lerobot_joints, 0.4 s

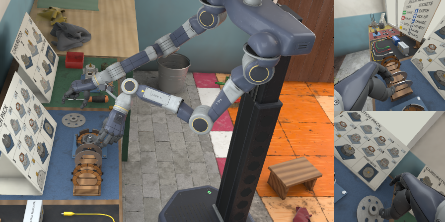R joints 47 43 -83 69 -5 -31 57, 661 -237 93, 39 -2 -92, 92 -4 40, 47, tips 15 4 124, 15 89 124, 6 44 74, -10 40 66, -21 39 60. L joints -23 35 -14 63 -38 -88 122, 603 66 127, 49 -10 -87, -21 -98 0, 12, tips 15 -33 124, 24 -61 125, 6 -61 125, -10 -41 66, -21 -39 60. Torso joints 702. Base. Camera 851 1349 1233, -30 -75 -59, -95 30 10
{"right_j1.pos": 47.1, "right_j2.pos": 42.8, "right_j3.pos": -82.6, "right_j4.pos": 69.0, "right_j5.pos": -4.8, "right_j6.pos": -30.9, "right_j7.pos": 57.1, "right_grip.pos": 49, "right_thumb_x.pos": 15.4, "right_thumb_y.pos": 4.2, "right_thumb_z.pos": 123.9, "right_index_x.pos": 15.2, "right_index_y.pos": 89.4, "right_index_z.pos": 124.1, "right_middle_x.pos": 6.1, "right_middle_y.pos": 43.6, "right_middle_z.pos": 74.2, "right_ring_x.pos": -9.9, "right_ring_y.pos": 40.1, "right_ring_z.pos": 66.0, "right_little_x.pos": -21.4, "right_little_y.pos": 39.0, "right_little_z.pos": 59.8, "left_j1.pos": -23.3, "left_j2.pos": 34.6, "left_j3.pos": -13.5, "left_j4.pos": 63.2, "left_j5.pos": -37.8, "left_j6.pos": -87.5, "left_j7.pos": 121.6, "left_grip.pos": 13, "left_thumb_x.pos": 15.4, "left_thumb_y.pos": -33.4, "left_thumb_z.pos": 123.8, "left_index_x.pos": 23.5, "left_index_y.pos": -60.5, "left_index_z.pos": 125.3, "left_middle_x.pos": 5.9, "left_middle_y.pos": -60.8, "left_middle_z.pos": 124.7, "left_ring_x.pos": -9.7, "left_ring_y.pos": -40.6, "left_ring_z.pos": 65.6, "left_little_x.pos": -21.2, "left_little_y.pos": -38.6, "left_little_z.pos": 59.7, "t1.pos": 701.5, "forward.pos": 0.0, "left.pos": 0.0, "turn_left.pos": 0.0}

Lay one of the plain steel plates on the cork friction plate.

{"right_j1.pos": 47.2, "right_j2.pos": 42.8, "right_j3.pos": -82.6, "right_j4.pos": 69.0, "right_j5.pos": -4.8, "right_j6.pos": -30.9, "right_j7.pos": 57.1, "right_grip.pos": 50, "right_thumb_x.pos": 15.6, "right_thumb_y.pos": 4.2, "right_thumb_z.pos": 123.9, "right_index_x.pos": 15.3, "right_index_y.pos": 89.4, "right_index_z.pos": 124.1, "right_middle_x.pos": 6.1, "right_middle_y.pos": 43.6, "right_middle_z.pos": 73.7, "right_ring_x.pos": -9.9, "right_ring_y.pos": 40.1, "right_ring_z.pos": 66.0, "right_little_x.pos": -21.2, "right_little_y.pos": 39.0, "right_little_z.pos": 59.9, "left_j1.pos": -23.5, "left_j2.pos": 36.0, "left_j3.pos": -13.3, "left_j4.pos": 57.0, "left_j5.pos": -37.9, "left_j6.pos": -83.8, "left_j7.pos": 125.1, "left_grip.pos": 13, "left_thumb_x.pos": 15.5, "left_thumb_y.pos": -33.2, "left_thumb_z.pos": 123.8, "left_index_x.pos": 23.5, "left_index_y.pos": -60.6, "left_index_z.pos": 125.3, "left_middle_x.pos": 5.9, "left_middle_y.pos": -61.0, "left_middle_z.pos": 124.8, "left_ring_x.pos": -9.8, "left_ring_y.pos": -40.8, "left_ring_z.pos": 64.9, "left_little_x.pos": -21.0, "left_little_y.pos": -38.6, "left_little_z.pos": 59.7, "t1.pos": 701.5, "forward.pos": 0.0, "left.pos": 0.0, "turn_left.pos": 0.0}
